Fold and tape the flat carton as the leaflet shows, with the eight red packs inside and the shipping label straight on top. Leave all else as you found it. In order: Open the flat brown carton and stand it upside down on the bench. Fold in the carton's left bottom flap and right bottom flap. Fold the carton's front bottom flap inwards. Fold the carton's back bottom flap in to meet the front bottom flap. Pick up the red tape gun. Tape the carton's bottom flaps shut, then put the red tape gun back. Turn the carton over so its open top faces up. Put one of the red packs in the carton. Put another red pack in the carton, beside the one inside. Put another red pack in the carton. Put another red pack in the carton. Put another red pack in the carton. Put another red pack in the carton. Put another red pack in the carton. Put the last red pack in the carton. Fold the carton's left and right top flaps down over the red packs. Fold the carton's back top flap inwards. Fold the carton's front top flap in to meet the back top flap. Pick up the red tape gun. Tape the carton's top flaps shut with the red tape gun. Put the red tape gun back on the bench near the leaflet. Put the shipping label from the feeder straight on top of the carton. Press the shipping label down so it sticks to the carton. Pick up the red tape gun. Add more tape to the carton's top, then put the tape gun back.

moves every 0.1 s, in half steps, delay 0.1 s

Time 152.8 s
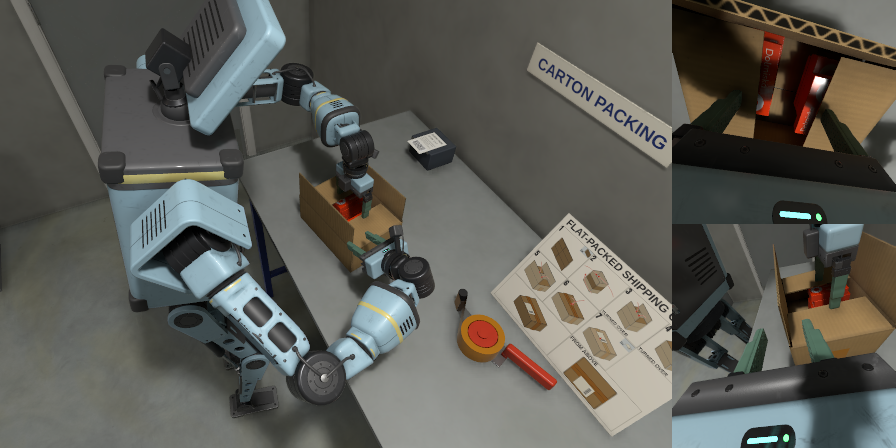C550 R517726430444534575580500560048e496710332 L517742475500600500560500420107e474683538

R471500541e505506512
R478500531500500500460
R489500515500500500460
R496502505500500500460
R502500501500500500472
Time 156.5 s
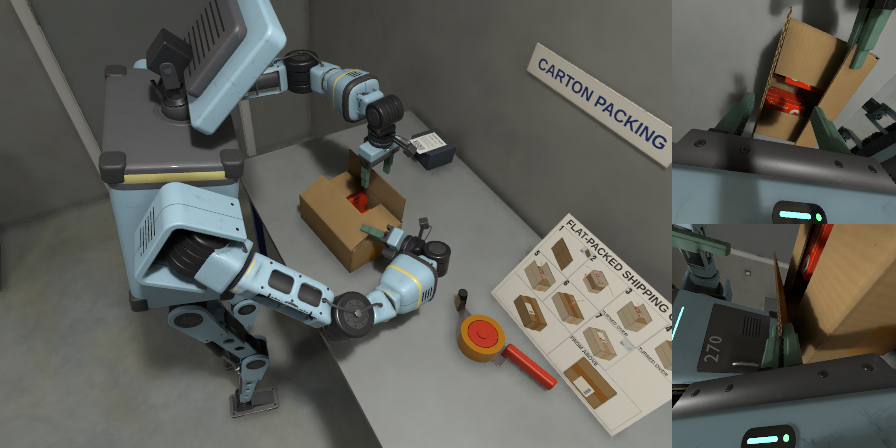C550 R523735446420516557537589527003e510711364 L533717475499600500424499435075e479668530

R498504499500500500500 L511542504501508498500
L502524501
L500510500
L500502500500500500500
hold
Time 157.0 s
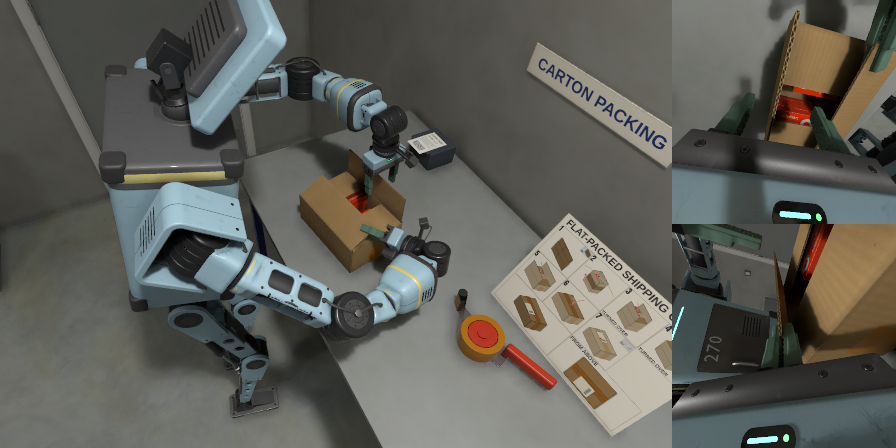C550 R523735446420516557537589527003e510711364 L536724476500600500420500440075e480673529

hold
L495498496
L490498493
L481498486
L471498479
L464502474e498496506
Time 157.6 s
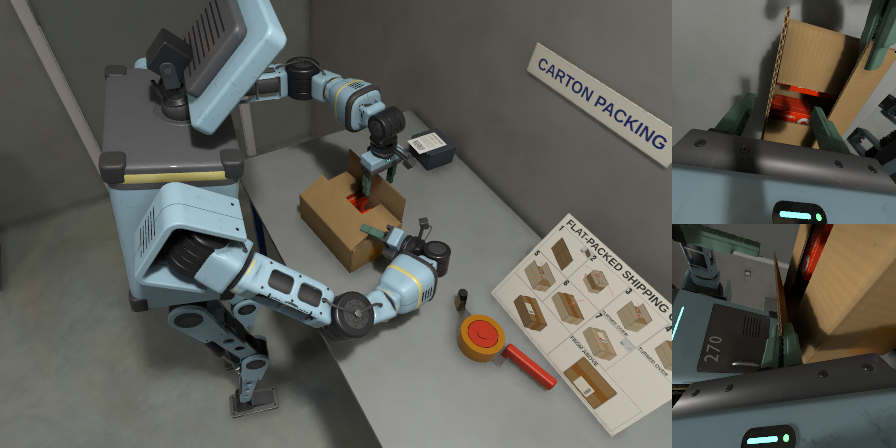C550 R523735446420516557537589527003e510711364 L533724473500600500420500440075e480673530

L463508472
L463518472
L463526472
L465534472
L470540476
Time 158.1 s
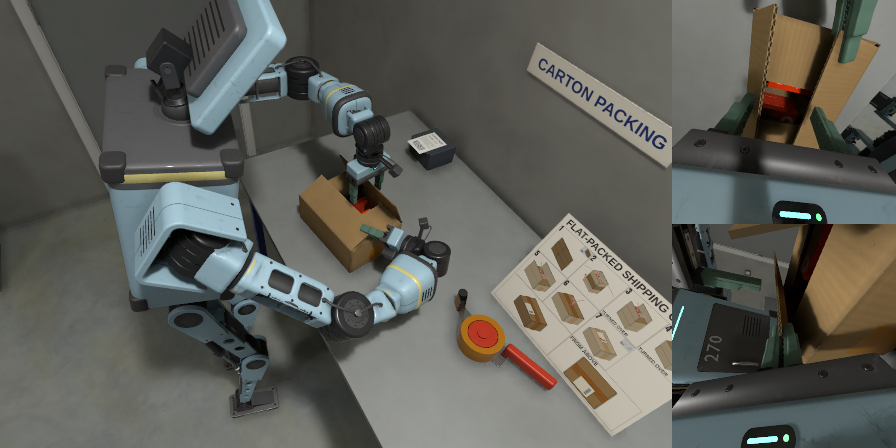C550 R523735446419516557536589527003e510711364 L525726468501600501420501440076e479674530

L475542480
L481540486
L490532491
R500502500500500500513 L493524496
L497514497
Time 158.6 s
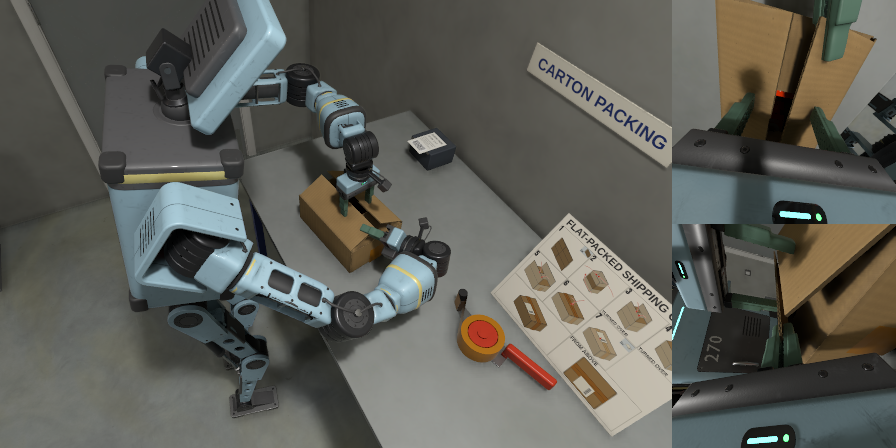C550 R523735446419516557536589527003e510711365 L519735463501600501420501440075e479679529

hold
R500500500
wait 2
R503500499
R510500488
R519500472
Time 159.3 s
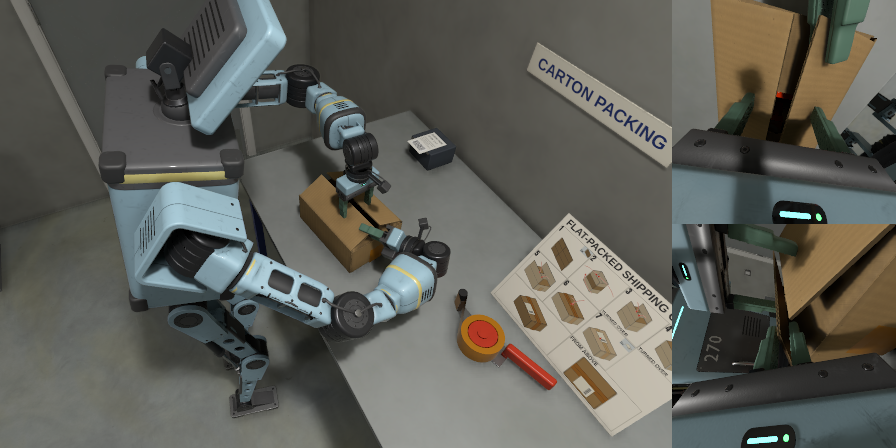C550 R522735446419516557536589527016e510711364 L519735463500600500420500440076e479679529

R534498452503500497500
R545496436504500495540 L500512500499500502493
R542488440507496477540 L500520500
R531478453512490454540e512462462 L502530501
R521468465518486436500e509456450 L501536503
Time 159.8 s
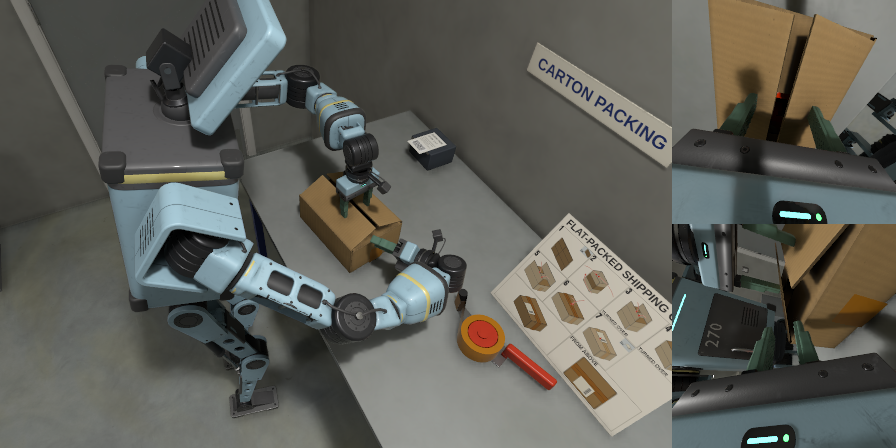C550 R532733433421523556547583532042e512706359 L519736463500600500420500440069e479680529

R517468472519484433500e501460444 L501538503
R518464476521484431500e497464443 L501530503
R517464478519484431500e490468443
R517464478519486433500e486470443 L501514503
R519462479520486435500
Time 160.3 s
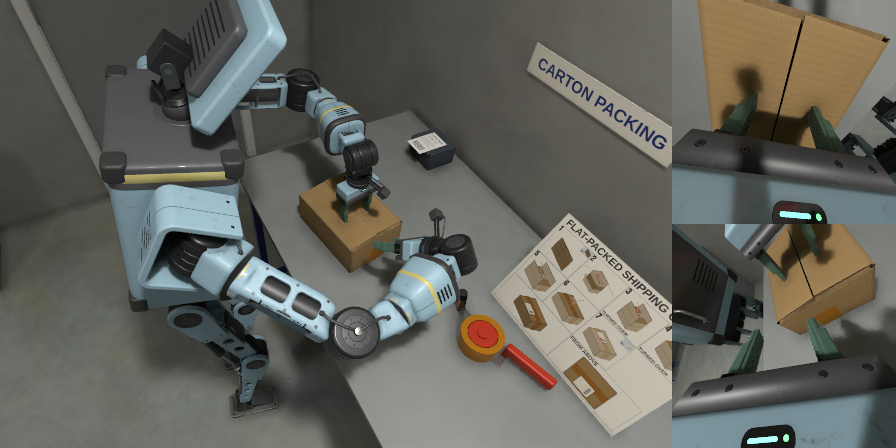C550 R536725426436556554577540550060e512698347 L519741463500600500420499440068e479682529

R514474483515488450500
R509482490508494467500 L499512502
R506492495505498483500
hold
hold
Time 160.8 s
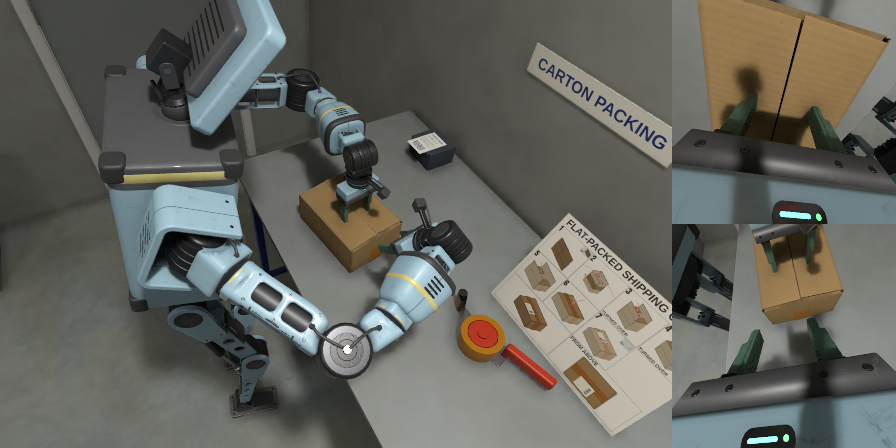C550 R539719422458571557581499559060e508694337 L519741463500600500420500440068e479682529

hold
R510506488492500498500 L499494502
R522512469486500491500 L501472503
R540522439476502484500 L501440503
R556534413465504479500 L501414504e503450505
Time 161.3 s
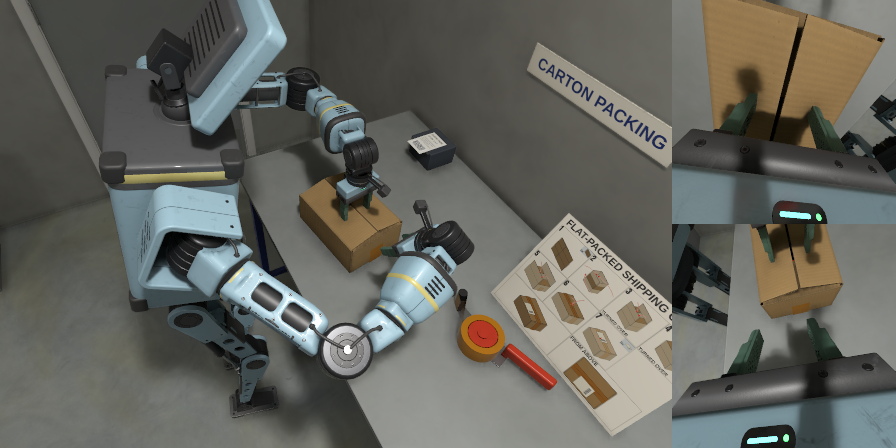C550 R541720419460574554580500559060e508693337 L519738463500600500420500440069e479681529

R567540397460504473500 L493406515501498498500e497444518
R575544387454504471500 L484416533499494497500e484454537
R576544381451504470500 L467448574495488496500e461478578
R578540384453504469500 L452476609494482494500e434496612
R576542383453504469500 L442494627494478494500e412506622
